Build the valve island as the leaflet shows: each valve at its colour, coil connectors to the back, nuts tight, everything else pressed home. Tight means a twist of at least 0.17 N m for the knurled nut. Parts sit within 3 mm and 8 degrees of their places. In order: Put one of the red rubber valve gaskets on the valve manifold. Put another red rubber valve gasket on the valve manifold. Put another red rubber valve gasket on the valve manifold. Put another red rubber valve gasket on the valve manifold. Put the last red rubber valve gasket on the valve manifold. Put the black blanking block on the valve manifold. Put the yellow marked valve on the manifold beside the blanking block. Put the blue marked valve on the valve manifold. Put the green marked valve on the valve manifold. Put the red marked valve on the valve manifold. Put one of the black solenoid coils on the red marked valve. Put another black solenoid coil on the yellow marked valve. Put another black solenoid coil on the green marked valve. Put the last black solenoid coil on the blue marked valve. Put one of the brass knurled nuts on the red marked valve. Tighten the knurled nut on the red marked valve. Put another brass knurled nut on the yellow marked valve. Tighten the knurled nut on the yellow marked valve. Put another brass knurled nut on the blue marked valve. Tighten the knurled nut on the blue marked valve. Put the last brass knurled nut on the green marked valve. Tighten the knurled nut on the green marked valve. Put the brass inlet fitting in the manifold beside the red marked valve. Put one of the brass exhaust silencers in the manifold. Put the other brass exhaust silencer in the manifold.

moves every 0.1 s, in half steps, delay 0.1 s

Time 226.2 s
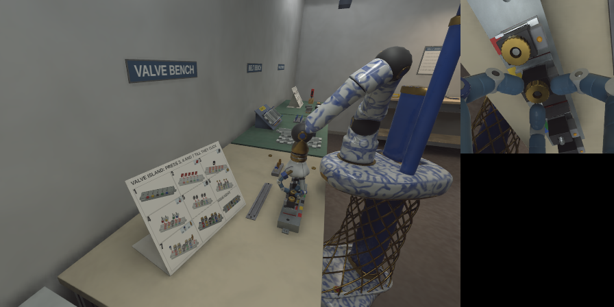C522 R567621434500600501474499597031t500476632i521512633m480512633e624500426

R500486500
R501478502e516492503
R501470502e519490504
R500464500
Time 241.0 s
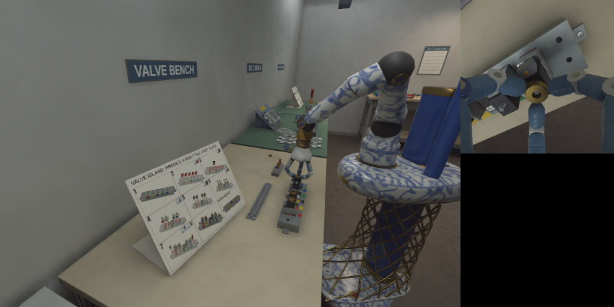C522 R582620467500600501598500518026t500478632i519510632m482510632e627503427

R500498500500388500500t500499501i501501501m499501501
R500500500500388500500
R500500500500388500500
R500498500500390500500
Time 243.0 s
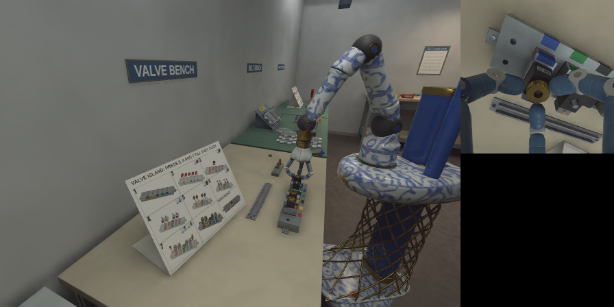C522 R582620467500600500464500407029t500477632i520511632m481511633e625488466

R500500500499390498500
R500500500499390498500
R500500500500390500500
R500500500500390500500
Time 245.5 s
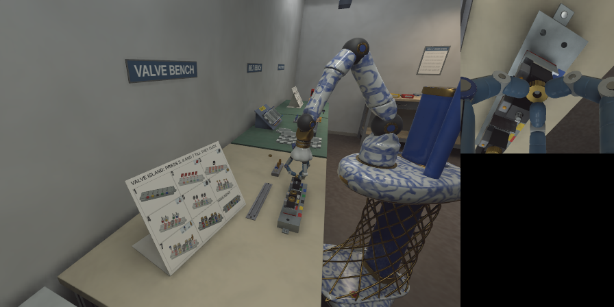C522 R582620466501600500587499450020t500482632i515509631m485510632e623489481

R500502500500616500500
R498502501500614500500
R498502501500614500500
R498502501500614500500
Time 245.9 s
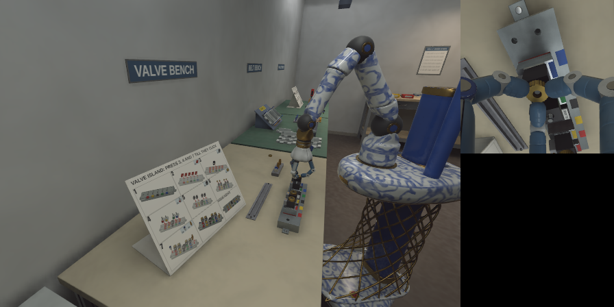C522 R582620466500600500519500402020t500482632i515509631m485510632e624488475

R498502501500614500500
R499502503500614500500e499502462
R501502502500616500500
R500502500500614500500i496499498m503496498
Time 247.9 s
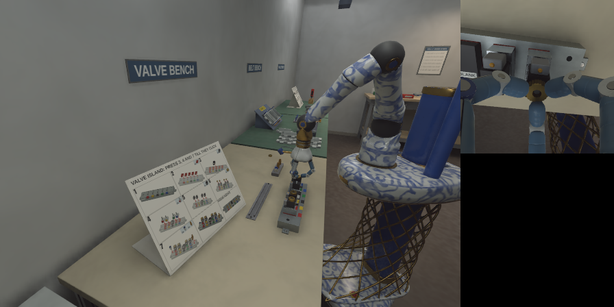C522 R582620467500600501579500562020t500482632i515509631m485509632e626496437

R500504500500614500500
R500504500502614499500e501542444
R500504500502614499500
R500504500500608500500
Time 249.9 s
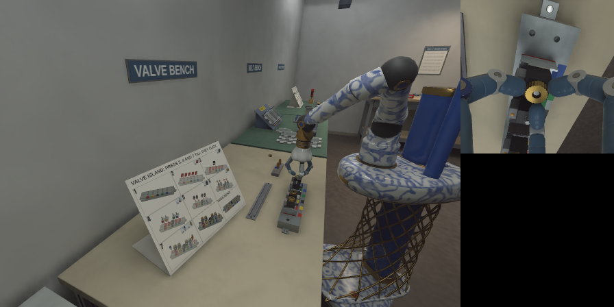C522 R582620467500600501577501437027t500478632i518511631m481511632e627507422

R498500501500430500500i501500501
R500500500500402500500
R500498500500390500500
R500498500500388500500
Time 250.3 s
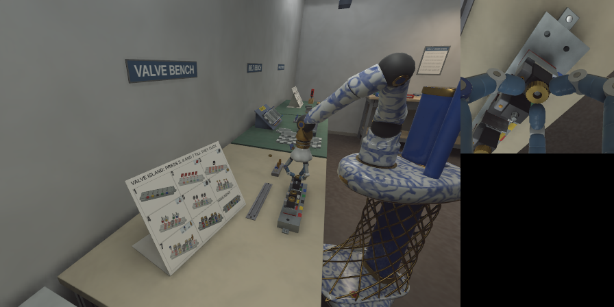C522 R581620467500600501598500480029t500477633i519511632m481511633e627504426

R500500500500388500500
R500500500500388500500e499478537
R500498500500388500500
R500498500500388500500
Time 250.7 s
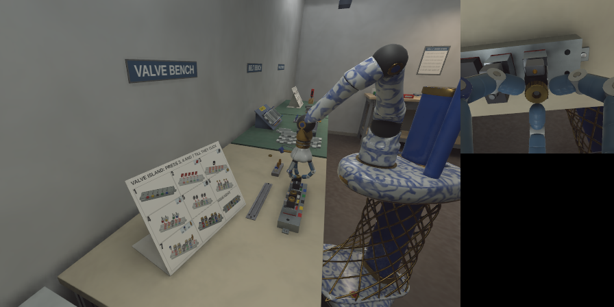C522 R582620467500600501580499559029t500477633i519511633m481511633e626498435

R501500502500388500500
R500500500500388500500
R500498500500388500500
R500498500500388500500
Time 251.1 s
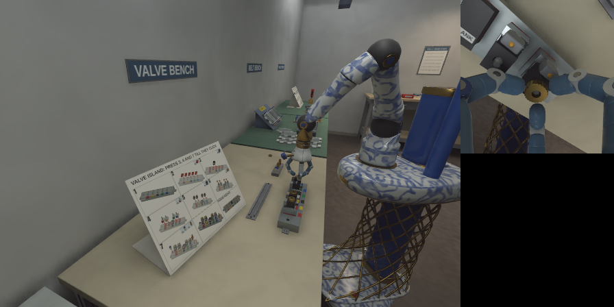C522 R582620467500600501509499600029t500477633i519511633m481511633e626493443

R500500500499388498500
R500500500499388498500
R500500500500388500500
R501500502500388500500
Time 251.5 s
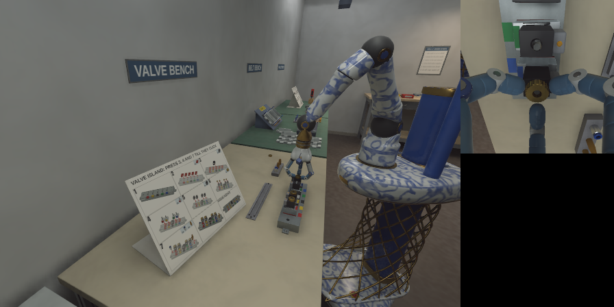C522 R582620467501600501432500574029t500477633i519511633m481511633e625490452

R500498500500388500500
R498498501500388500500
R500500500499390498500e496496525
R500500500499388498500
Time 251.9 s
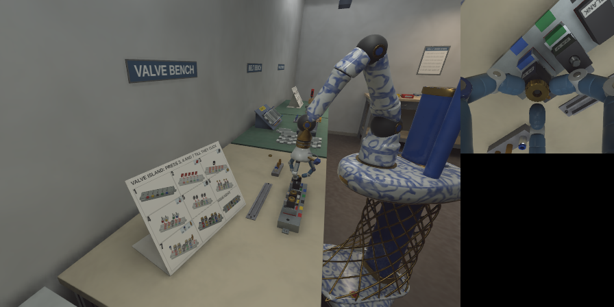C522 R582620467500600501400500499029t500477633i519511633m481511633e625489460

R500500500500388500500
R500500500500388500500
R500500500500388500500
R500500500500388500500
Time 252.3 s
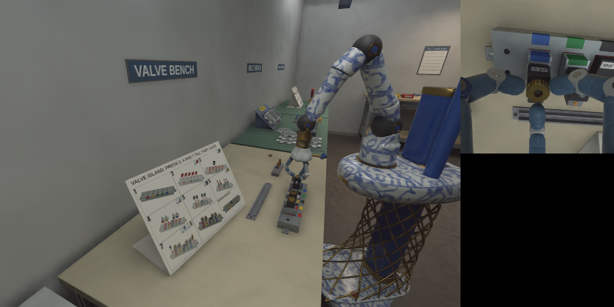C522 R582620467500600500434501425029t500477633i519511633m481511633e624488466

R500500500500388500500
R500498500500388500500
R500498500500388500500
R501500502500388500500
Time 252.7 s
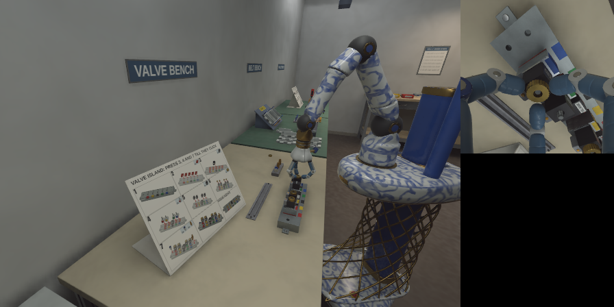C522 R582620466501600500512500401029t500477633i519511633m481511633e624488473

R500502500500388500500
R500502500500396500500
R500500500500434500500
hold
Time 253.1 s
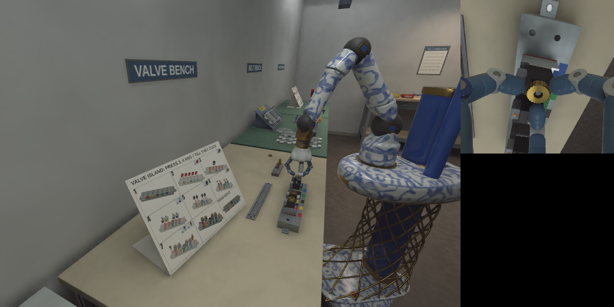C522 R582621466501600500581499441029t500477633i519511633m481511633e623489479

hold
R500500500500500500500
hold
Rt500503500i497499500m502499500
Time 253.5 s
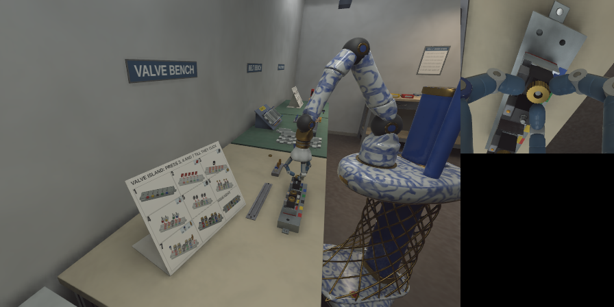C522 R582621466501600500586499450029t500477633i519511633m481511633e623489480

Rt500502499i498499499m501499499
Rt500503499i496498498m504497498
Rt500503500i497498500m503498500
Rt500501500i498499500m502499500
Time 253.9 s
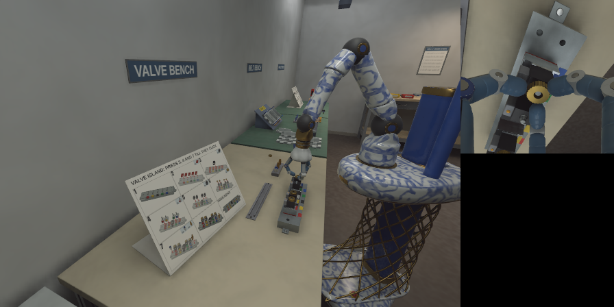C522 R582621466501600500586499450025t500480632i517510632m482510632e623489480

Rt500502499i497498498m503499498
hold
Rt500503499i496497498m504498498
R500500500
hold
R500500500500508500500
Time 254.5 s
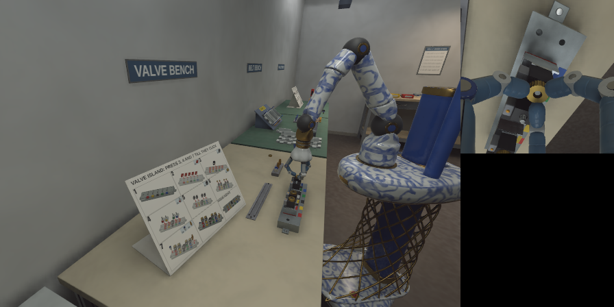C522 R582620466501600500586499450019t500483631i515509631m484509631e623489480

R500502500500546500500t500501499i496498498
R500502500500588500500
R500502500500608500500e501496461
R500502500500610500500i496499498
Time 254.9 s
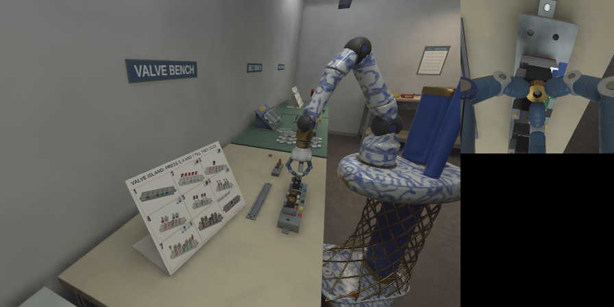C522 R582620466501600500565500424019t500483631i516508632m485509631e623488478

R500502500500612500500
R498502501500612500500
R498502501500612500500t500501500
R500502500500612500500
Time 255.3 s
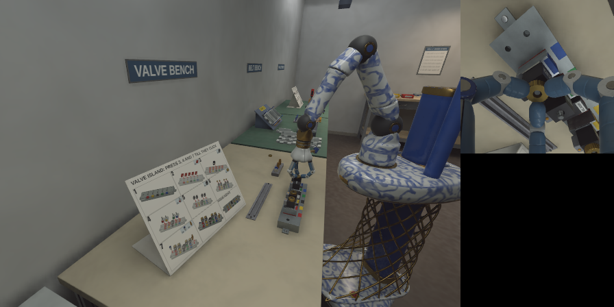C522 R582620466500600500489500401019t500483631i516508631m485509631e624488470

R500502500500612500500i495500498
R501502502500612500500
R498502501500612500500m503497498
R498502501500610500500
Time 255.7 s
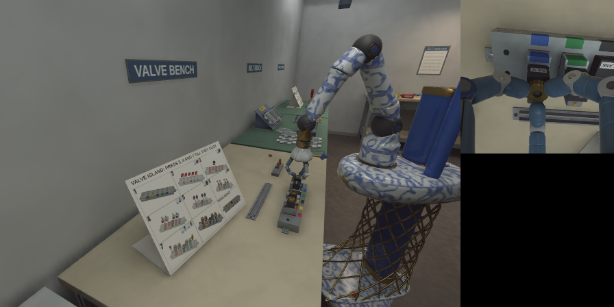C522 R582620466500600500419500441019t500483631i516508631m485509631e624488464

R499502503500612500500
R501502502500612500500e503508463
R501502502500612500500
R501502502500610500500
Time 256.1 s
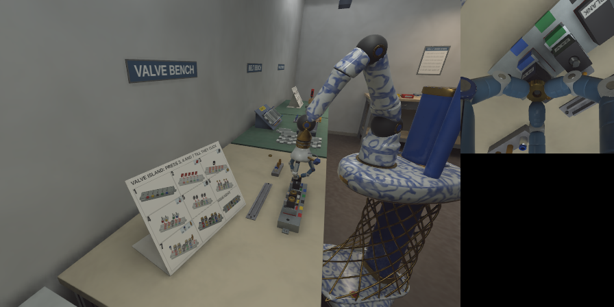C522 R582620467501600501402500520019t500482631i515508631m485509631e625489457

R501502502500612500500
R501502502500612500500
R501502502500612500500
R501502502500612500500
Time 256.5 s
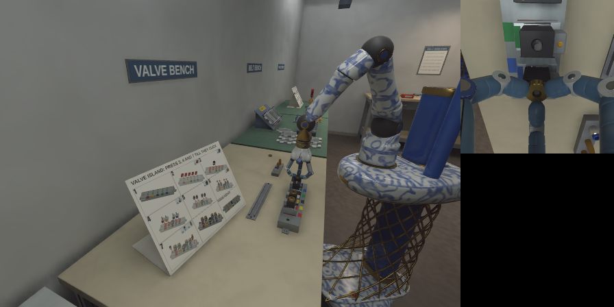C522 R582620467501600500448500585019t500482631i515508631m485508631e625491450

R501502502500612500500e502518452
R502502499502612499500
R502502499502612499500
R500502500500612500500
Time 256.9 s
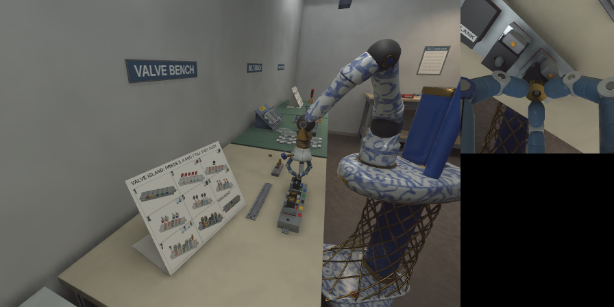C522 R582620467500600500528500596019t500482632i515509631m485508631e626494441

R500502500500612500500t500503499i495498498m504497498
R500502500502612499500i494497497m505497497
R500502500502612499500t500504498m506496496
R500502500500612500500
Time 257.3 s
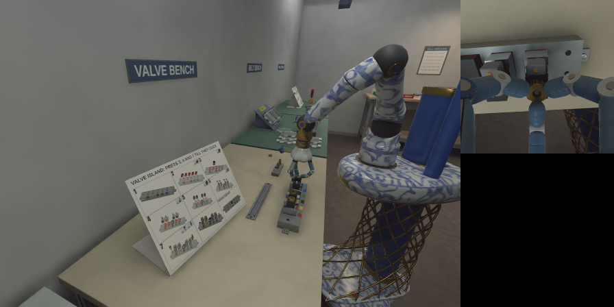C522 R582620467500600501589499545019t500482632i515508632m485509632e626499432

R500502500500612500500i492499496m505494496
R500502500500604500500i492500496m504493496
R500502500500564500500e500524472
R500502500500524500500
